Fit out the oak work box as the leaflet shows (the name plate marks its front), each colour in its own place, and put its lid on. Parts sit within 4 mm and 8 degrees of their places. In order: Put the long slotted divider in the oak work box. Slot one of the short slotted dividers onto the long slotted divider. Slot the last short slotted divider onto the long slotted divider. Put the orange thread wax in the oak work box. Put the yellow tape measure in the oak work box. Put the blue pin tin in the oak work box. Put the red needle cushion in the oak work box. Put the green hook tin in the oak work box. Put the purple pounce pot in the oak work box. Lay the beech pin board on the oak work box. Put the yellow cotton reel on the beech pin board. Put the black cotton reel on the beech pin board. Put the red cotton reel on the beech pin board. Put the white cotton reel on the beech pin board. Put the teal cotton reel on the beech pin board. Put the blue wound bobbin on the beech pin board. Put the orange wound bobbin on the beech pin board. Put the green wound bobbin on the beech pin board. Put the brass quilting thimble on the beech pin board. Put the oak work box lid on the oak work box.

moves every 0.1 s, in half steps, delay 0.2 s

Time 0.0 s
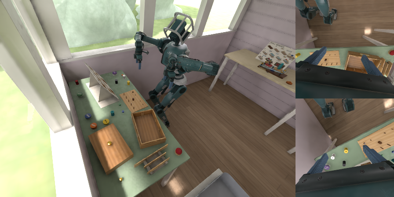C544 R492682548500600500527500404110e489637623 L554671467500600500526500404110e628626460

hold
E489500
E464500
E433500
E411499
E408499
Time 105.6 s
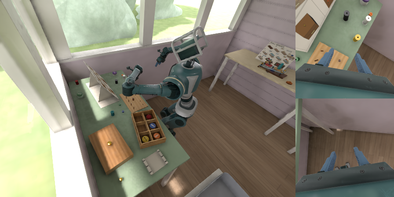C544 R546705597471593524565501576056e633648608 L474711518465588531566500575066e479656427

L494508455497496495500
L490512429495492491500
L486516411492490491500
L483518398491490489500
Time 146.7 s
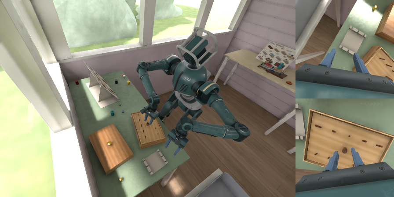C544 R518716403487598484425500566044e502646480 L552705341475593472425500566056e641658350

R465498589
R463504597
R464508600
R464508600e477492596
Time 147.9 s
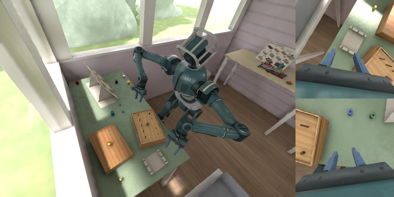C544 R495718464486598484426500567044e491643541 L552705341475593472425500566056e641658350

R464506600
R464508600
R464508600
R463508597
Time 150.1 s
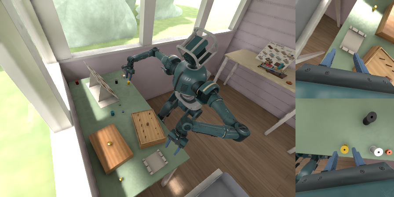C544 R465724545486598485426500568044e535665596 L552705341475593472425500566056e641658350

R500542500
R500536500
R500528500
R500514500
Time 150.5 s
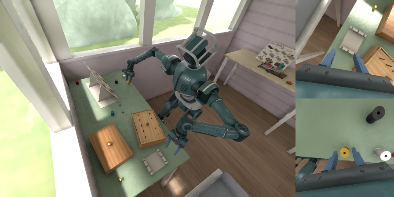C544 R465732544486598485426500568044e533664595 L552705341475593472425500566056e641658350

hold
R500500500
R500500500500500500460
R500500500500500500460
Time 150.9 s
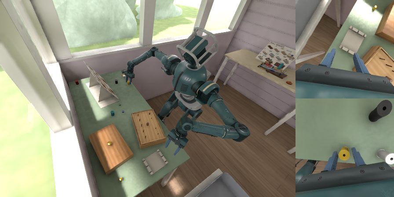C544 R465736544486598485426500568044e532664595 L552705341475593472425500566056e641658350

R500500500500500500461
hold
hold
hold
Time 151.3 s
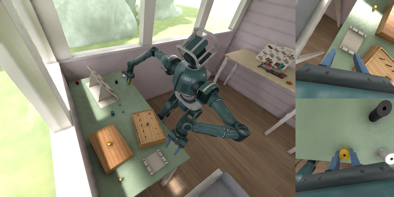C544 R465736544486598485426500568029e532664595 L552705341475593472425500566056e641658350

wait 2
R501482498
R504462493
R517448471
R529442447
R534448427
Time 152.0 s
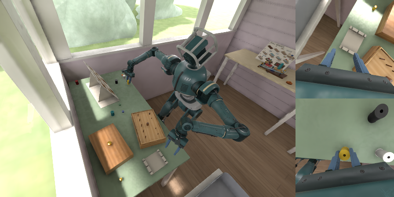C544 R466732543486598485426500568029e533664595 L552705341475593472425500566056e641658350

R535460414
R533472406
R531480402
R529486401
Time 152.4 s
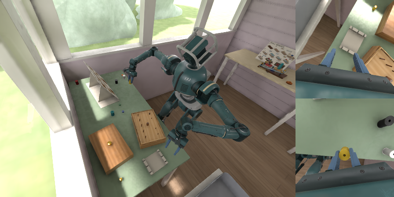C544 R474720526486598485426500568029e527661592 L552705341475593472425500566056e641658350

R527488400e431468445
R526490399e429460436
R526490399
R526490399
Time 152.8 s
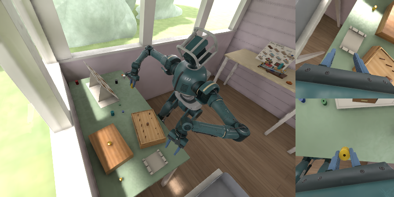C544 R480717503486598485426500568029e511653580 L552705341475593472425500566056e641658350

R527490400500500500500
R527490400
R526490399e453472400
R526490399e462472396
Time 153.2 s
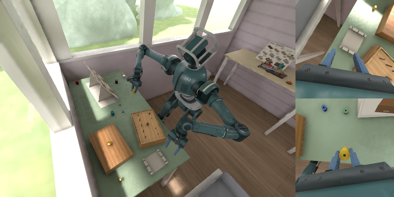C544 R486715484486598485426500568029e500648566 L552705341475593472425500566056e641658350

R526490399e471476396
R527490400e478486396
R526490399499498502500e486488394
R527492400e494488396
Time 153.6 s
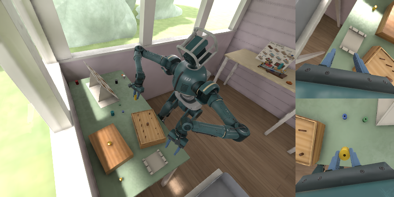C544 R492713458486598485426500568029e490641536 L552705341475593472425500566056e641658350

R527490400
R526490399
R525490401
R524492409
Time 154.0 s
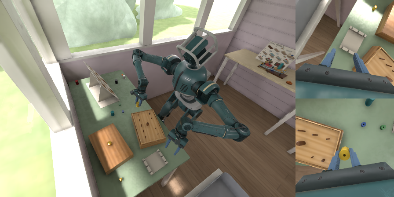C544 R498711436486598485426500567029e490640513 L552705341475593472425500566056e641658350

R521492422
R515494444
R509496466
R503498483
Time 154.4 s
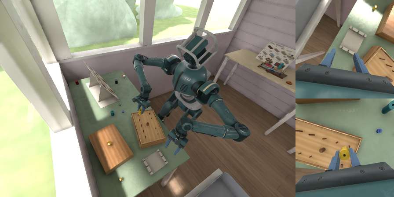C544 R503709419486598485426500567029e494641499 L552705341475593472425500566056e641658350

hold
hold
hold
hold
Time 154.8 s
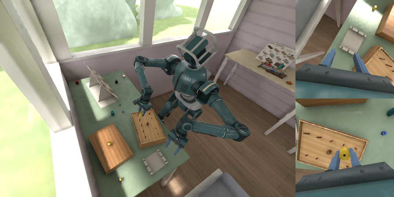C544 R504709414486598485426500567029e495641494 L552705341475593472425500566056e641658350

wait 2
R493506491
R488514481
R490520482
R495522490
R498520496498500499500
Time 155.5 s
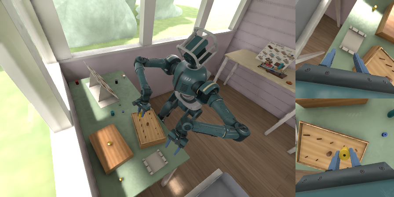C544 R503710412486598485426500567029e496642493 L552705341475593472425500566056e641658350

R500520500
R500526500
R500534500
R500530500
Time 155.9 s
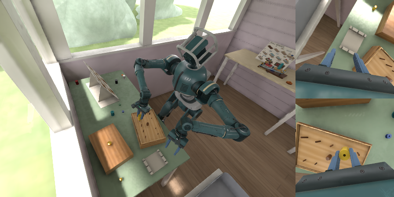C544 R502715410487598484426501567029e496645492 L552705341475593472425500566056e641658350

R500520500
R500510500e502498497
hold
hold
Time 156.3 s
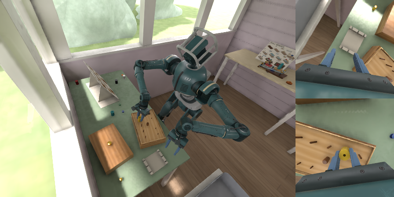C544 R502721410487598484426501567029e496648491 L552705341475593472425500566056e641658350

hold
R500500500500500500510
R500500500500500500507
hold
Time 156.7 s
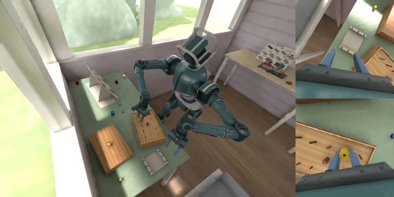C544 R502721410487598484426501567029e496648491 L552705341475593472425500566056e641658350

hold
R500490500
R500470500
R498458503500500500509
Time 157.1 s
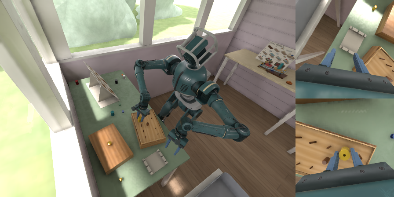C544 R502721410487598484426501567036e496647491 L552705341475593472425500566056e641658350

R497460510
R486470527
R473484554502500501500
R462494575
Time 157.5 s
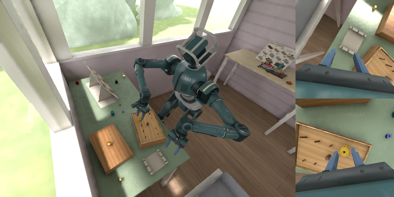C544 R502714411487598484426501567045e496644493 L552705341475593472425500566056e641658350

R455502590
R453508593
R453510593
R452508595e494500592
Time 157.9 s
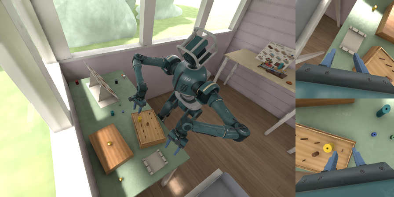C544 R494712427486598484426500567045e491642508 L552705341475593472425500566056e641658350

R452508595
R453510593
R452512595
R452510595
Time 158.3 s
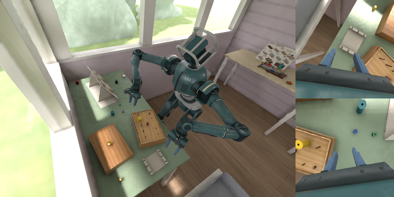C544 R483713448486598484426500567045e489643530 L552705341475593472425500566056e641658350

R453508593
R453510593e527508579
R452510595
R452508595
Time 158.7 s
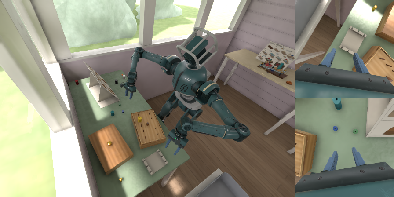C544 R473716469486598484426500567045e493647550 L552705341475593472425500566056e641658350

R452510595
R452510595
R452508592
R452508592
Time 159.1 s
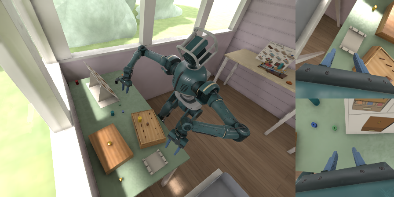C544 R462718490486598484426500567045e500650566 L552705341475593472425500566056e641658350

R453510593
R452510595
R452508595
R453508593e519500516
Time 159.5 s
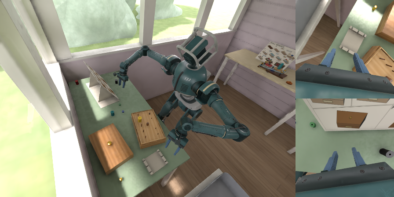C544 R451720511486598485426500567045e507654576 L552705341475593472425500566056e641658350

R453510593500502500500
R454508589
R461508581500500500500
R466506564
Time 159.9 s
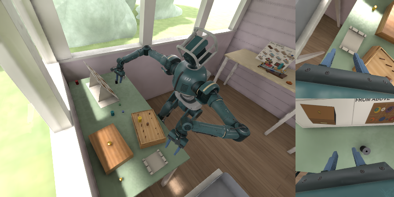C544 R441722532486598484426500567045e511655580 L552705341475593472425500566056e641658350

R477504542
R488502523
hold
R499500502
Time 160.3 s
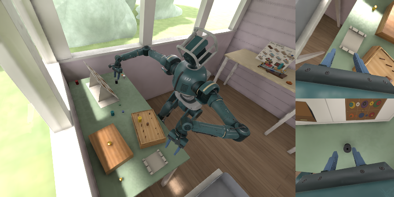C544 R433723547486598484426500567045e511656580 L552705341475593472425500566056e641658350

hold
hold
hold
R495518497
R491536495
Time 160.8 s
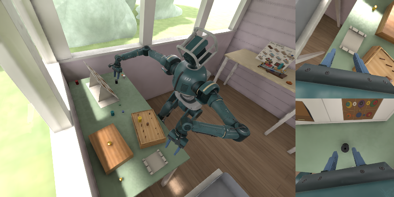C544 R433723547486598485426500567045e511656580 L552705341475593472425500566056e641658350

R495544497
R499544497
R500538500
R500528500
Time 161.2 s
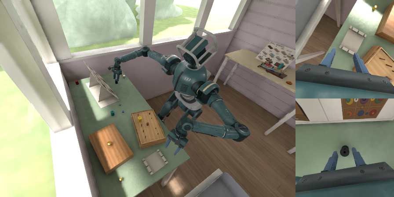C544 R432732546486598485426500567045e508657577 L552705341475593472425500566056e641658350

R500514500
R500504500
hold
R500500500500500500460
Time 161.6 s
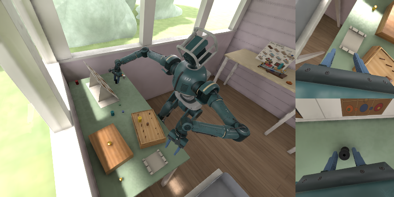C544 R432736546486598484426500567045e507658577 L552705341475593472425500566056e641658350

R500500500500500500460
R500500500500500500460
hold
hold
hold
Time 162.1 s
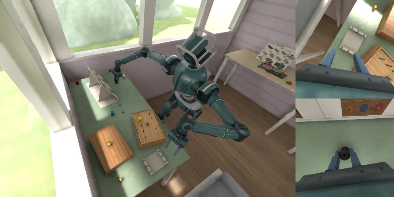C544 R432736546486598484426500567029e507658577 L552705341475593472425500566056e641658350

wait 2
R500480500
R500458500500498500500
R500432500500496500500
R502412497500492500500
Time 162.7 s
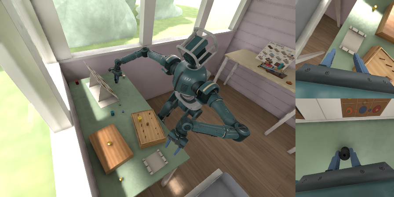C544 R432731546486598484426500567029e508657578 L552705341475593472425500566056e641658350

R508402486500490500500
R515408472500490500500
R526426448501490498500e504480500
R539448428501490498500
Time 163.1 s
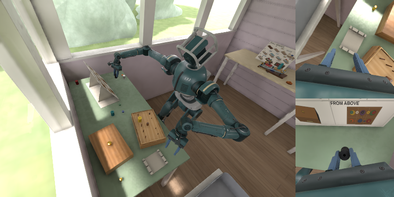C544 R433713544486598483422500562029e511655580 L552705341475593472425500566056e641658350

R544472415500492500500
R547490409498492499500
R547498407498492499500
R547500407498492499500
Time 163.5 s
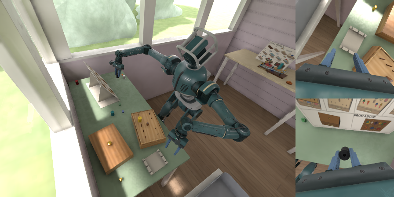C544 R442704528487598483418499557029e511652580 L552705341475593472425500566056e641658350

R548500408500492500500
R548500408500492500500e479482473
R548500408498492499500
R547500409498492499500
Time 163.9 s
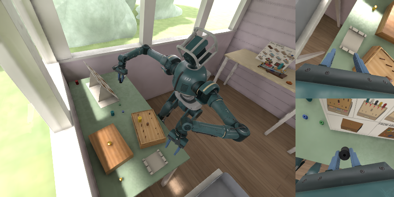C544 R454704505489598482414499551029e506650574 L552705341475593472425500566056e641658350

R547500409500492500500
R548500408500492500500
R548500408500492500500e469478439
R547500409500492500500e471476436
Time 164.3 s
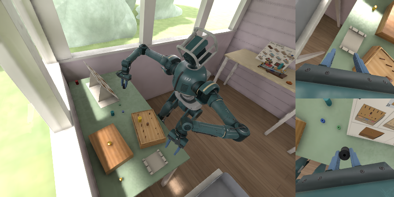C544 R463704487490598482412499547029e501647567 L552705342475593472425500566056e641658350

R547498409498492499500e473482432
R548498408498492499500e475482425
R547500407500492500500
R547500407500492500500
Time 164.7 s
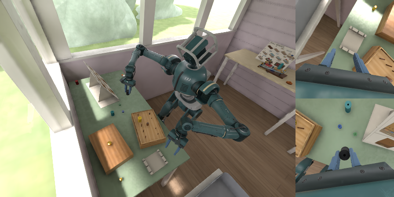C544 R474704467491598481409500541029e494642553 L552705341475593472425500566056e641658350

R548500408498492499500
R547498409497492501500
R547500409499492502500
R548500408500492500500e504490407
